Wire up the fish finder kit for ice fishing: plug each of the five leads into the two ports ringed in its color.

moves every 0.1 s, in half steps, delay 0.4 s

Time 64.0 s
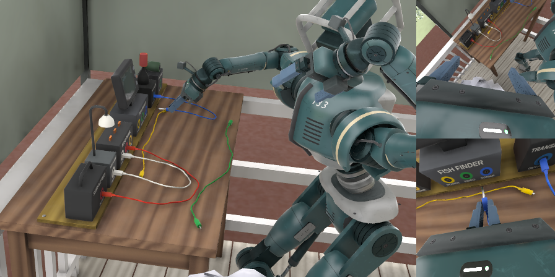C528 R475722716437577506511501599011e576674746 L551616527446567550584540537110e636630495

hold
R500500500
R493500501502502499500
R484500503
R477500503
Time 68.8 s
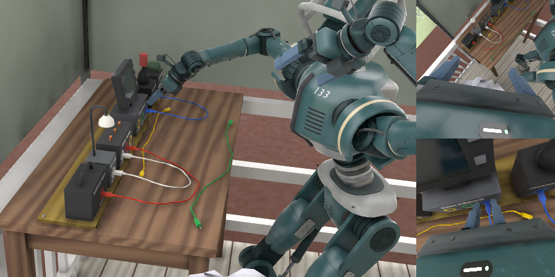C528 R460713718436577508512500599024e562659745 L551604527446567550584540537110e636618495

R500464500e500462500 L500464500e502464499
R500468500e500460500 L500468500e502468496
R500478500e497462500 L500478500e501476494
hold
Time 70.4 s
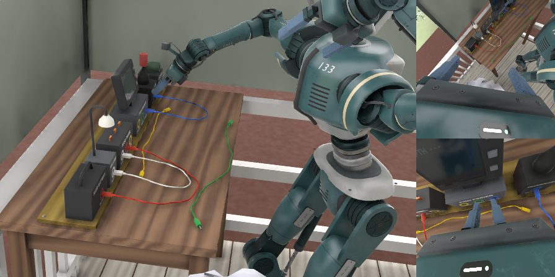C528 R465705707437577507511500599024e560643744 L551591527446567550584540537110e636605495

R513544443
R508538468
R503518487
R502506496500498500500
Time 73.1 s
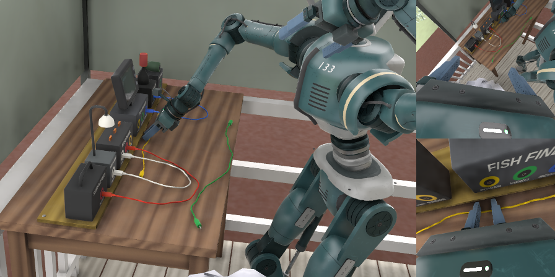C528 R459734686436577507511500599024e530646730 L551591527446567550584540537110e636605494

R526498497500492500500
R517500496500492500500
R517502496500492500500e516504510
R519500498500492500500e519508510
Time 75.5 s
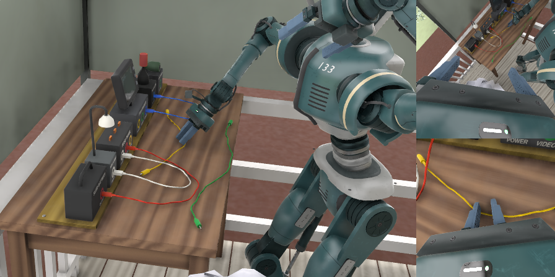C528 R491734681442577472457501590024e562650744 L551591527446567550584540537110e636605495

R549502494502470499500e568526501
R549500494501470502500e570526497
R555502491501466502500e572528493
R564502489500462500500e571532486
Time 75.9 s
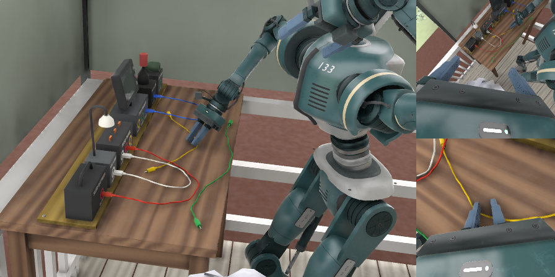C528 R501734679450577461439501579024e573651746 L551591527446567550584540537110e636605495

R562500488500462500500e564524487
R554500490500468500500e548520486
R535502492500478500500e529512492
Re512508496
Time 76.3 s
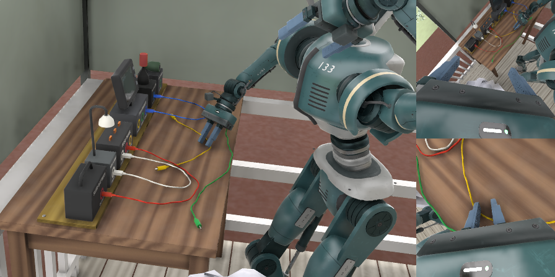C528 R513734678460577449421500562024e589657744 L551591527446567551584540537110e636605494

R503500500
hold
hold
hold
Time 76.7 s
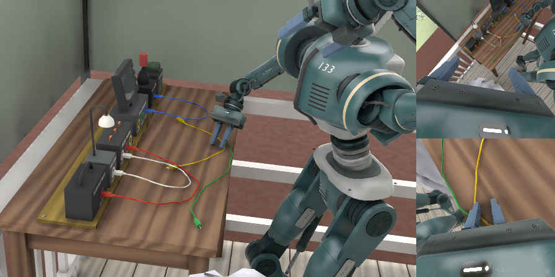C528 R521734676469576443412500548024e596660742 L551591527446567550584540537110e636605495

R496484498e509506495
R491466492500502500500e518520488
R476462471500508500500e508548481
R460466445500514500500e486578473
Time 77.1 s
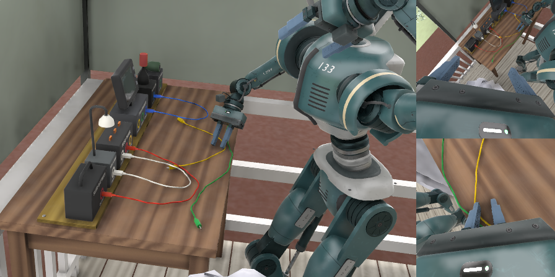C528 R521733676469577444412500548024e596660742 L551591527446567550584540537110e636605495

R449476425500520500500e456586471
R445490416500524500500e432586467
R442500413500524500500e427592451
R443506415500524500500e433598431
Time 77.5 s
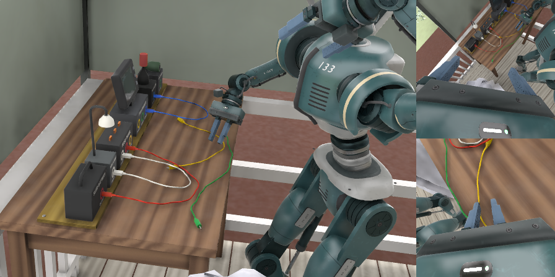C528 R516726670466577445415500553024e597671738 L551591527446567550584540537110e636605494

R453520430498520501500e453582430
R467532450498514501500
R484532474500508500500
R495528491
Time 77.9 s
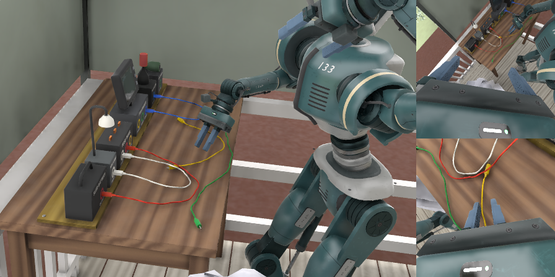C528 R504726651457577453426500567024e582691727 L551591527446567550584540537110e636605494

R500516500
R498506504
R491500518500504500500
R482500532500510500500
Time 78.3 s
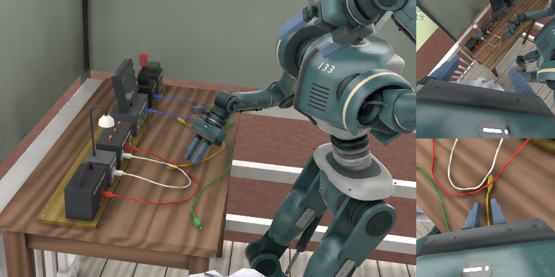C528 R499733644454577456431500572024e579700718 L551591527446567550584540537110e636605495

R475500546500516500500
R470500558500518500500
R471500562500522500500
R474500563500524500500
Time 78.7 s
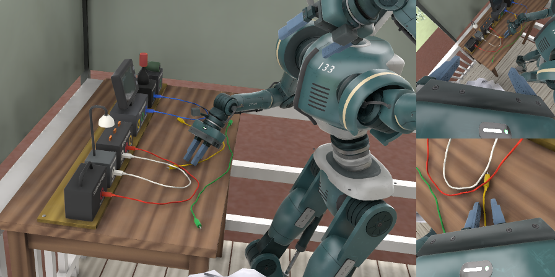C528 R497733648452577457434500575024e580699719 L551591527446567550584540537110e636605495

R477498563500526500500
R480490560500526500500
R485468538500518500500
R490448510500510500500e481486515
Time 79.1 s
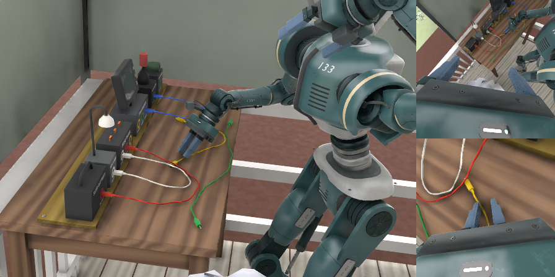C528 R491733661446577465447500584024e583697721 L551591527446567550584540537110e636605495

R493448498500506500500e475484517
R496458498
R497476500
hold
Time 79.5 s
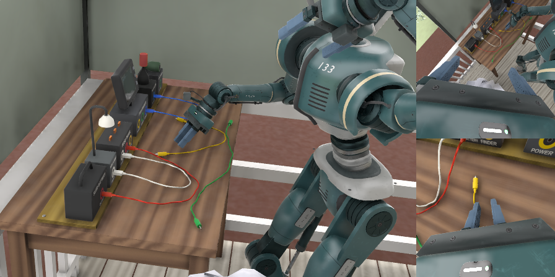C528 R488727669442577473459501591024e583696723 L551591527446567550584540537110e636605494

hold
hold
hold
hold
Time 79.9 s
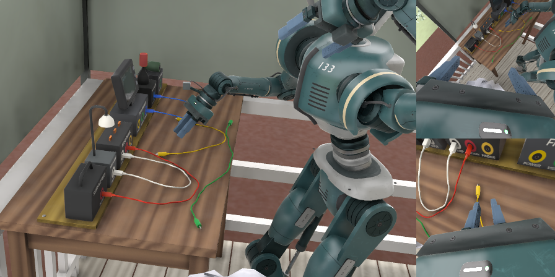C528 R487721669441577474460501592024e580694724 L551591527446567550584540537110e636605494

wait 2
R489506486502502499503
R474514472503502495500
R463524461504502492500
R455534454502502490500
R463540461504500492500
R476542473
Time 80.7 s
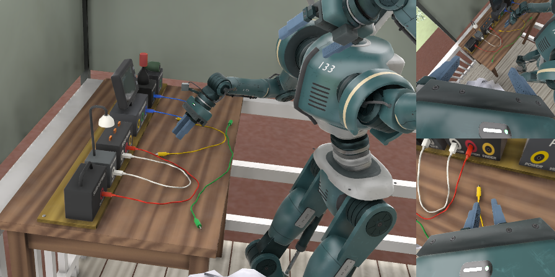C528 R484723666443578475461500592027e575696722 L551591527446567550584540537110e636605494

R488536489502500499500
R497528497
R500514500
hold
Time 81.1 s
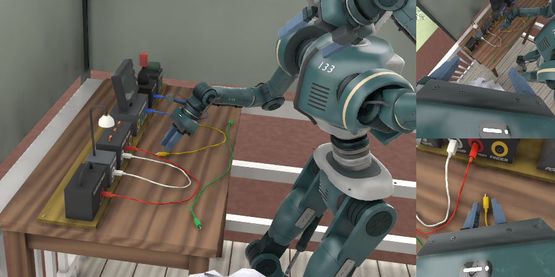C528 R476731658447582478461500592027e565702713 L551591527446567550584540537110e636605494

hold
R500506500
R500508500
hold
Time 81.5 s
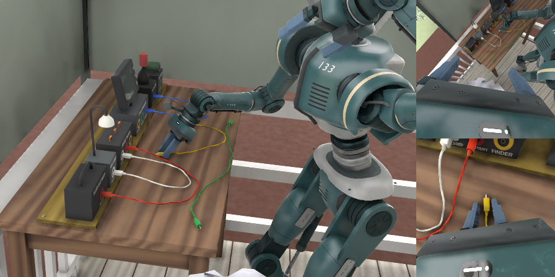C528 R476735657447582478461500592027e565702712 L551591527446567550584540537110e636605494

hold
R500504500500500497473
R501500502
R501500502499500498500
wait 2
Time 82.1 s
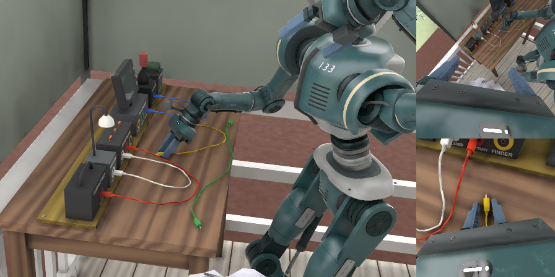C528 R476735657447582478461500592023e565702712 L551591527446567550584540537110e636605494

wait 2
R500480500
R500458497
R497434484500502500500
R495418465500506500500
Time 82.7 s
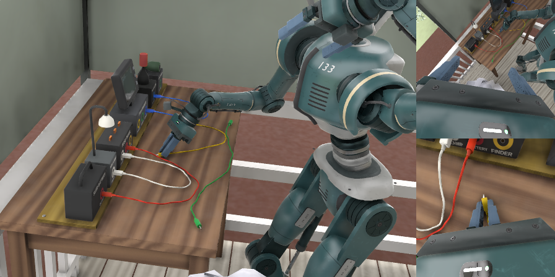C528 R476734658447582478461500592011e565702712 L551591527446567550584540537110e636605494

R492414442500508500500
R487418428500510503500
R487420420498512504500e407486446
R488422419498512504500e393456466
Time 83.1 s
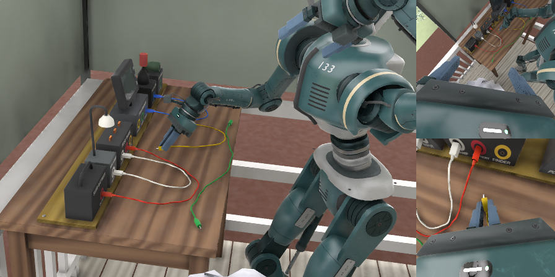C528 R476724655447582478463500593011e558702711 L551591527446567550584540537110e636605494

R487424420500512503500e388438467
R487424420498512501500e395428457
R487422420498514504500e401420449
R489428429498516504500e414418449
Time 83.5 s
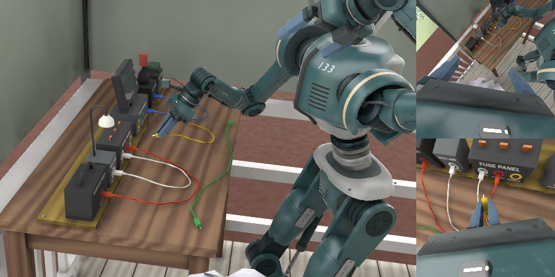C528 R473705639444581483471500596011e538698700 L551591527446567550584540537110e636605495

R488464476498522501500e451440481
R490508526497524500500e488468523
R493544565499522498500e510472572
R499564584500516497500e523464598
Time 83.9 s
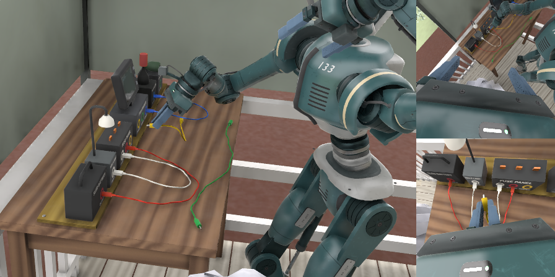C528 R470689622440579489481500598011e517681689 L551591527446567550584540537110e636605495

R502572591499512496500e538476598
R504574590498512494500e549494582
R501574587501512494500e550498570
R493574583502512496500
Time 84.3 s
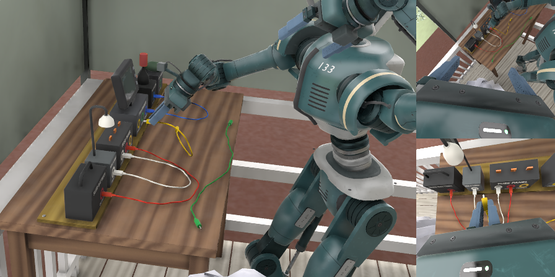C528 R468692629439579498498500600011e517673701 L551591527446567550584540537110e636605494

R481576572500510497500
R470574555499508498500
R465558533
R469538512
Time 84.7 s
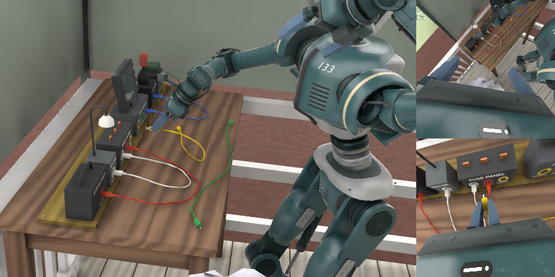C528 R469709648442581504507500600011e528672717 L551591527446567550584540537110e636605495

R483518501
hold
R500500500
hold
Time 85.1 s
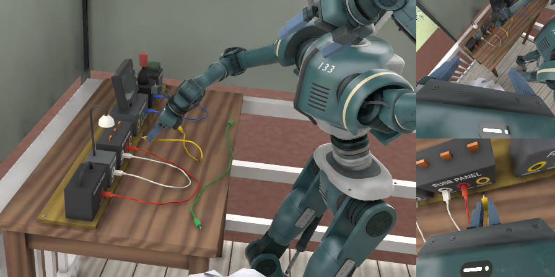C528 R462723659443582506512501599011e531674720 L551591527446567550584540537110e636605495

R498500501
R490500503
R480502504
R474502503502500499500
R473502504
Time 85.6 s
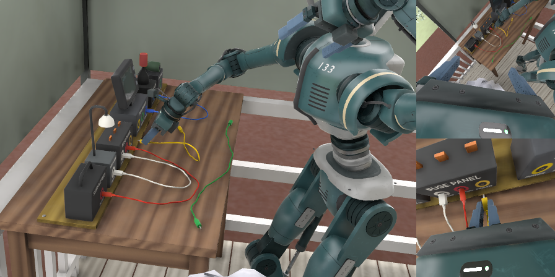C528 R461724659443582506511501599011e531674719 L551591527446567550584540537110e636605495

R476500502
R480500501
R486498501
hold
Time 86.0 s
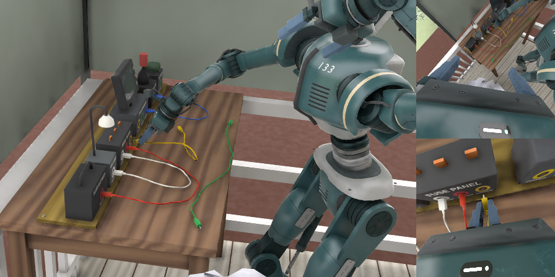C528 R457725659444582507511500599011e529674717 L551591527446567550584540537110e636605495

hold
hold
R486502501
R477504503
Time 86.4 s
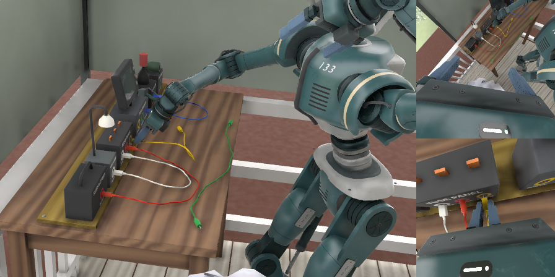C528 R454725660444583507512500599011e528674717 L551591527446567550584540537110e636605495

R474504503
R467506504500500503500
hold
hold
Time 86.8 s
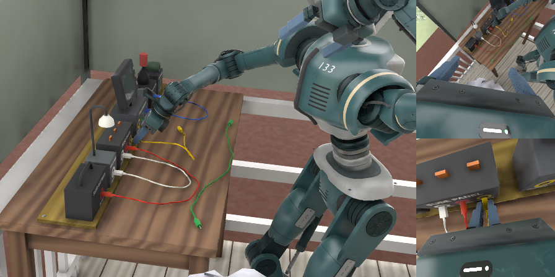C528 R453725660444583507512500599011e528674716 L551591527446567550584540537110e636605495

R481502502
R496500501
R497500500
hold
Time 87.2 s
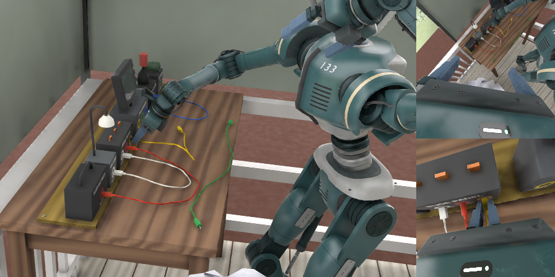C528 R453725660446584507512499599011e528674715 L552591527446567551584540537110e636605494

hold
hold
R497500500500500503512
hold
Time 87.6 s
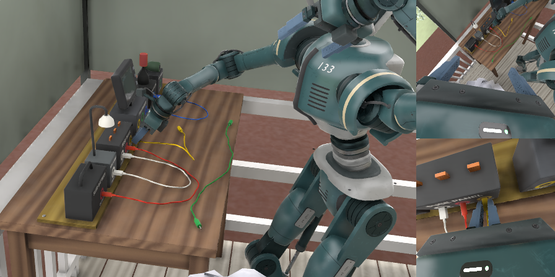C528 R453725660444583507512500599011e528675716 L551591527446567550584540537110e636605495

hold
R503500500
hold
hold
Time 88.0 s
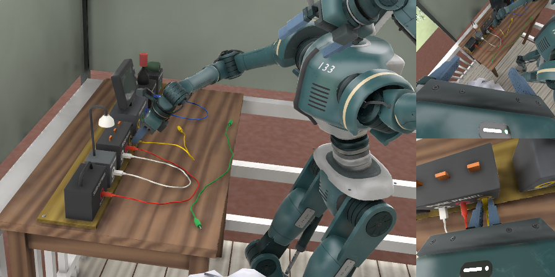C528 R453725660443582507512500599021e528675716 L551591527446567550584540537110e636605495

hold
hold
R512486498
R527472499
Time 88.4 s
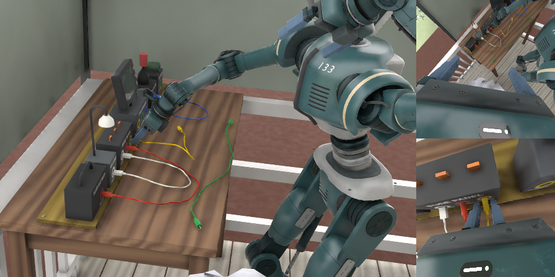C528 R453725660443582507512500599023e528675716 L551591527446567550584540537110e636605495

R546456506500508500500
R562452519499518498500
R563466539499534498500
R557486557500546500500
R555496564502550499500
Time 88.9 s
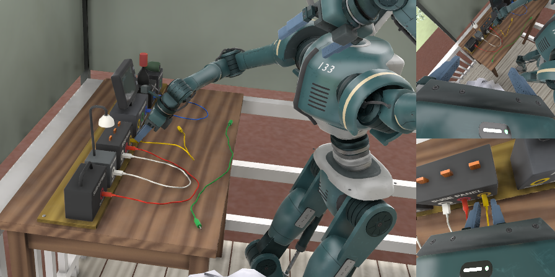C528 R459719660443582508514500599023e530673719 L551591527446567550584540537110e636605495

R552500566502552499500e515488519
R552502566500554500500
R553502565500552500500
R553502565499552498500
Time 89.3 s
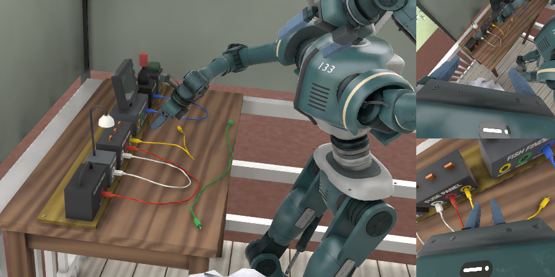C528 R472714671448582525543500590023e534670724 L551591527446567551584540537110e636605495

R552506564499552498500
R551514559502548499500
R544520551502542499500
R528530534500528500500
